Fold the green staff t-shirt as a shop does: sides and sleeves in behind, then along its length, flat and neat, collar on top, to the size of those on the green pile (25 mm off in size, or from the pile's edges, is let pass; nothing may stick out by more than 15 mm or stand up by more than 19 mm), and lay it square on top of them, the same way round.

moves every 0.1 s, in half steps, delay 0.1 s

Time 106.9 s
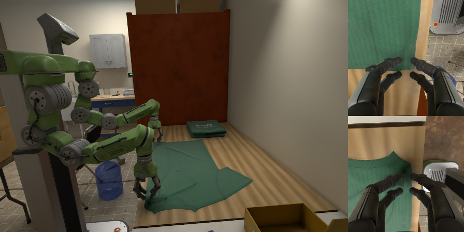C515 R465624410500600500400500495013t519485646i518514646m482513646r482486646e391580423 L459623559500600500400500495013t518515645i518486645m482486645r482514645e388578532

R498508500t500506498i500492497m500492497r500508497 L498508502t500497499i500505499m500505499r500496499
R498512500t500501500i500501500m500501500r500499500 L498512502t500504502i500494503m500494503r500506503
R500514500i500502501r500498501 L498514500m500496501r500504501
R498514502i500505502m500505502r500495502 L498514500
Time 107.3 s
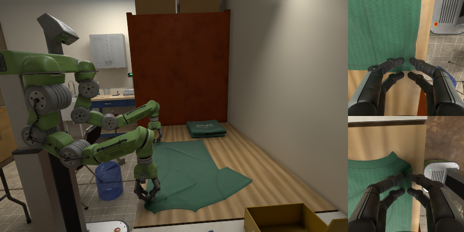C515 R465626410500600500400500495010t519486646i518513646m482513646r482487646e391582423 L459626559500600500400500495013t518515646i518486646m482487646r482514646e388579532

R498514502 L498514500
R498516500 L498514500
R498514500 L498516500
R498512500 L500512500
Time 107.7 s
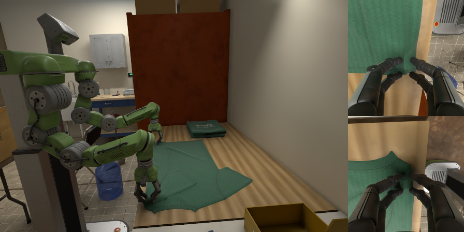C515 R465629410500600500400500495014t519485647i518515647m482515647r482485647e391583423 L458629559500600500400500495015t518516647i518485647m482485646r482516646e387581532

R498510500 L500508500
R498508500 L498508500i500499500m500499501
Lm500498501
R498508500r500499501 Li500498500
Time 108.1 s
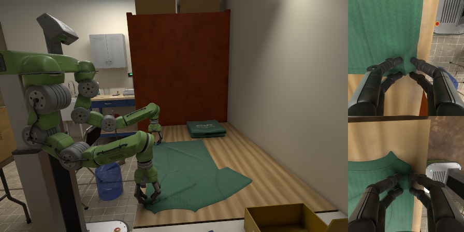C515 R465630410501600500400501495013t519485646i518515646m482515647r482486646e391584423 L459630559501600500400501495015t518516647i518485646m482485646r482516646e388581532

hold
Lr500500501
R498504500i500501500m500501500 L498504500i500498501m500497502
R498500500 L498500500t500499500i500497501
R498492500r500498501 L498494500m500497502
R498482500 L498486500i500498501m500497501
R498474500r500498501 L498478500
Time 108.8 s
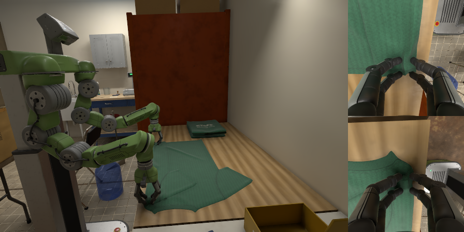C515 R465629410500600500400500495014t519485647i518515646m482515646r482485647e391583423 L459629559500600500400500495016t518515647i518483647m482484647r482516647e388580532

R498470500r500499500 L498472500t500501500i500501500m500499500
R500470500 L498474500m500501499
R502472502t500499500i500501500m500501500 L500474500t500502500i500501499m500500499r500501499
R507474506 L504474499t500501500m500500499
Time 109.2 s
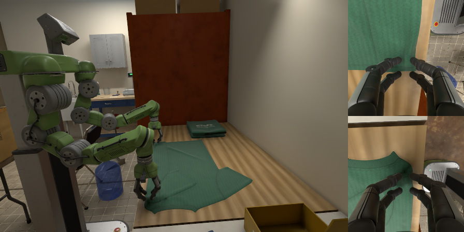C515 R465623410500600500400500495014t519485647i518516646m482516647r482484647e392580423 L459624559500600500400500495017t518516647i518483647m482483647r482516647e388577532

R511476506t500498500r500499500 L507476497t500501500i500499500m500499500r500502500
R514476509i500501500m500501500 L511476498t500501500
R518478512t500498500i500501500m500501500 L513476497t500502500i500498500m500499500r500502500
R521478515t500499500r500499500 L517476498m500499500e523494505
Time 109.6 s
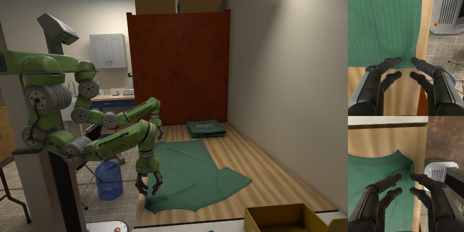C515 R468618411500600500400500495017t519483647i518517647m482517647r482483647e395577423 L461619558500600500400500495019t518518647i518483647m482483647r482518647e391574533

R523480515t500499500i500502500m500502500r500499500e514496501 L517480498i500498500m500498500e523492505
R527482518 L521480496r500501500
R527482518t500499500r500499500 L521480496t500501500r500501500
R523488515r500499500 L519484498i500499500
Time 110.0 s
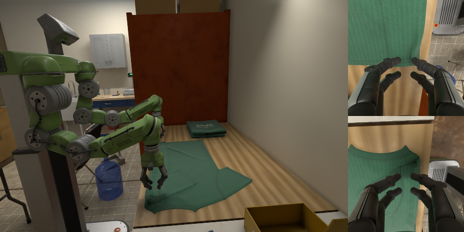C515 R473614415500600500400500495020t519482647i518518647m482518647r482482647e401574423 L465615558500600500400500495022t518519647i518481646m482481647r482519646e395572534

R518490512 L515488497
R512494509 L509492498
R507496506 L504494499
L500496498
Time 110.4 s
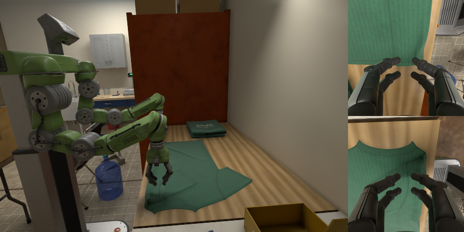C515 R477613417500600500400500495021t519481647i518519647m482519647r482481647e404573424 L468613557500600500400500495023t518520647i518480646m482481647r482519646e397571534

hold
hold
R502498500t500499500i500501500m500501500r500499500 Li500499500m500499500r500501500
R505498503t500498500i500502500m500502500r500498500 L500500500t500502500i500498500m500498500r500502500
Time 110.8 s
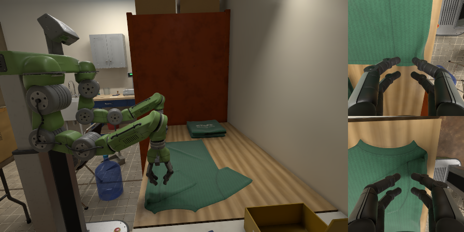C515 R478613417500600500400500495021t519481647i518519647m482519647r482481647e404573424 L468612557500600500400500495023t518520647i518480646m482481647r482519646e397570534

R512498509 L504498501
R519500514t500498500i500502500m500502500r500497500 L506498501t500502500i500498500m500498500r500502500
R531498519t500498500i500502500m500502500 L508498502t500502500i500498500m500498500r500502500
R536498522t500498500i500503500m500503500r500498500 L510500502t500502500i500497500m500497500r500503500
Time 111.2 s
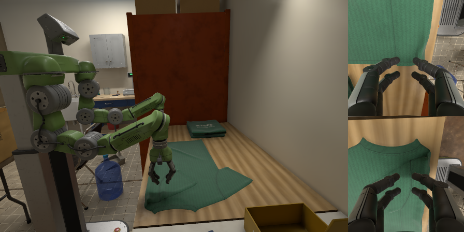C515 R481613420500600500400500495025t519479647i518521647m482521647r482479647e409573424 L470612557500600500400500495027t518522647i518478646m482479647r482521647e399570535

R542498523t500497500i500503500m500504500r500497500 L512500503t500503500i500497500m500497500r500503500
R544498526m500502500 L512498503
R544498526t500496500i500504500m500504500r500496500 L512498503t500504500i500497500m500496500r500504500
R544498526t500498500i500502500m500502500r500498500 L512498503t500502500m500498500r500502500
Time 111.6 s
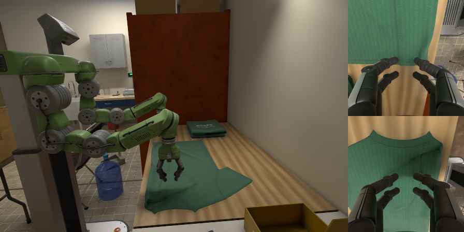C515 R491613425499600500400499495031t519476647i518524647m482524647r482476647e418571426 L472612558500600500400500495033t518525647i518475647m482476647r482524647e402570535

R544498526t500496500i500505500m500504500r500496500 L512498503t500504500i500496500m500496500r500504500
R544496526t500498500i500502500m500502500r500498500 L512498503t500502500m500498500r500502500
R542496525t500496500i500505500m500505500r500495500 L512498501t500504500i500496500m500496500r500504500
R544498526t500498500i500502500m500502500r500498500 L512498501t500502500i500498500m500498500r500502500
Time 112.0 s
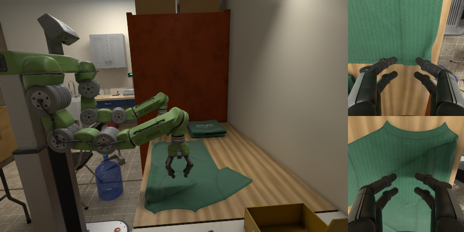C515 R500612430499600500400499495039t519472647i518527647m482527647r482473647e427569428 L475612558500600500400500495041t518528647i518472647m482472647r482528647e404569536

R544498526t500495500i500505500m500505500r500495500 L512498503t500504500i500496500m500495500r500505500
R544498526t500498500i500502500m500502500r500498500 L512498503t500502500i500498500m500498500r500502500
R540498525t500495500i500505500m500505500r500495500 L512498503t500504500i500495500m500495500r500505500
R538496523t500498500i500502500m500502500r500498500 L512498503t500502500i500498500m500498500r500502500
